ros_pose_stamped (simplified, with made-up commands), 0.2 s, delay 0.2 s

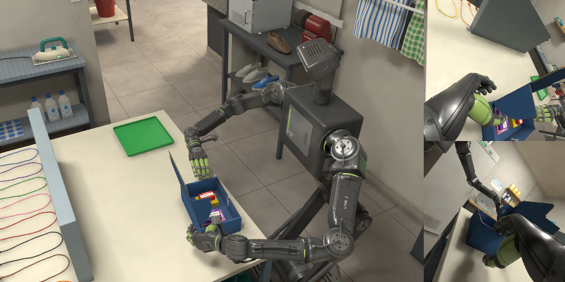R 422 -158 59, 9 68 -73, 9 72 68, 64, tips 15 8 124, 21 87 125, 4 87 125, -12 85 122, -27 86 110. L 544 155 143, -29 -91 -29, -89 15 42, 61, tips 15 -9 124, 21 -84 125, 4 -85 125, -13 -86 121, -27 -86 109. Base. Camera 835 1027 1180, -28 -75 -60, -94 35 0
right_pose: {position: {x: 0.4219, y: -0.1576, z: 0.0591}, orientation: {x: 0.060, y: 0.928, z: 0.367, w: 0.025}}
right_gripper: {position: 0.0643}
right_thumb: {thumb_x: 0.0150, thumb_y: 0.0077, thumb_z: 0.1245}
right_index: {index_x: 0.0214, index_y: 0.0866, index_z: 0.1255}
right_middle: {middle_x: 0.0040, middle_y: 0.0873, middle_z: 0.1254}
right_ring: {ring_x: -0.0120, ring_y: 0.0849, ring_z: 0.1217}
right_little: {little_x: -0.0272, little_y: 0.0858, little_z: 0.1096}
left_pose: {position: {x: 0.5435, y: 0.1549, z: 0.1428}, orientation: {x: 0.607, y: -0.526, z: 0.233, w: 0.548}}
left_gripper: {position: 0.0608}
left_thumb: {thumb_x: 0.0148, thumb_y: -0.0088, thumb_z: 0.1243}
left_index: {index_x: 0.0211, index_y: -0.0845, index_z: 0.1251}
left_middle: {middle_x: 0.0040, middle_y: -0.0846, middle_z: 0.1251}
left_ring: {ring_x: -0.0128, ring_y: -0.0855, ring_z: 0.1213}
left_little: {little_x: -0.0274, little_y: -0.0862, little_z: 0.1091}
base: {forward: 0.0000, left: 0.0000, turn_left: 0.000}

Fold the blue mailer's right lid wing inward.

right_pose: {position: {x: 0.4342, y: -0.1643, z: 0.0993}, orientation: {x: 0.138, y: 0.948, z: 0.287, w: 0.024}}
right_gripper: {position: 0.0610}
right_thumb: {thumb_x: 0.0150, thumb_y: 0.0084, thumb_z: 0.1245}
right_index: {index_x: 0.0207, index_y: 0.0857, index_z: 0.1256}
right_middle: {middle_x: 0.0043, middle_y: 0.0845, middle_z: 0.1252}
right_ring: {ring_x: -0.0120, ring_y: 0.0862, ring_z: 0.1217}
right_little: {little_x: -0.0273, little_y: 0.0877, little_z: 0.1091}
left_pose: {position: {x: 0.5319, y: 0.1682, z: 0.1295}, orientation: {x: 0.550, y: -0.643, z: 0.190, w: 0.498}}
left_gripper: {position: 0.0662}
left_thumb: {thumb_x: 0.0148, thumb_y: -0.0059, thumb_z: 0.1242}
left_index: {index_x: 0.0211, index_y: -0.0870, index_z: 0.1250}
left_middle: {middle_x: 0.0040, middle_y: -0.0873, middle_z: 0.1251}
left_ring: {ring_x: -0.0128, ring_y: -0.0881, ring_z: 0.1212}
left_little: {little_x: -0.0268, little_y: -0.0868, little_z: 0.1091}
